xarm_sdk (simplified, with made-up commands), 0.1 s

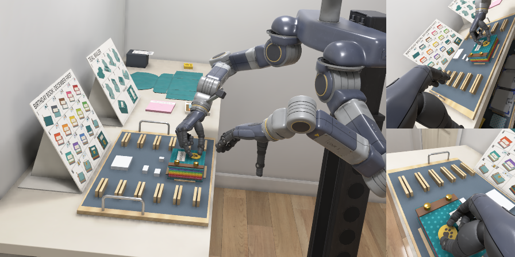R 411 -39 76, -16 42 -89, 93 37 0, 11, tips 15 28 124, 15 63 125, 7 44 70, -10 40 63, -21 39 57. L 376 324 207, 14 -22 -97, -54 80 -26, 96, tips 15 12 123, 21 -106 124, 4 -106 125, -13 -107 122, -28 -104 102. Base. Camera 835 1600 763, -23 -91 -34, -97 22 7
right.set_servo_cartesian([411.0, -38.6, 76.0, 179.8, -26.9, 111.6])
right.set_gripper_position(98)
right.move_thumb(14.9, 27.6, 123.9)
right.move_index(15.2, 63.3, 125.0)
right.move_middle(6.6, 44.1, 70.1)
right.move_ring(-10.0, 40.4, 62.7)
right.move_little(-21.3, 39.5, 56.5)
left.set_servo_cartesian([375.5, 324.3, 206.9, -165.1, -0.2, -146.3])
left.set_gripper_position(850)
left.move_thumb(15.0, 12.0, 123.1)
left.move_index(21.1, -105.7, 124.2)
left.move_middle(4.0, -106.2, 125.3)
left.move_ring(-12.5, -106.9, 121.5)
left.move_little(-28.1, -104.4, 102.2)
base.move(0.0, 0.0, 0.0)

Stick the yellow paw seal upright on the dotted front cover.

right.set_servo_cartesian([410.8, -38.9, 74.9, 179.7, -27.1, 111.6])
right.set_gripper_position(0)
right.move_thumb(15.0, 30.1, 123.4)
right.move_index(15.0, 60.2, 124.1)
right.move_middle(6.6, 44.1, 70.0)
right.move_ring(-10.5, 40.7, 63.1)
right.move_little(-20.5, 39.4, 57.1)
left.set_servo_cartesian([375.4, 324.3, 206.9, -165.1, -0.2, -146.3])
left.move_thumb(15.0, 11.9, 123.1)
base.move(-0.1, -0.1, 0.0)
